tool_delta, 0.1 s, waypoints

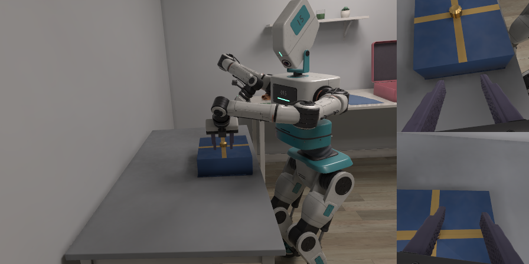R 96 427 1566, -67 73 14, 20 0 98, 60. L 72 461 1259, 3 82 57, 100 0 -6, 60. Base. Camera 648, -2 29 96, 100 8 0

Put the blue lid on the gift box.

done
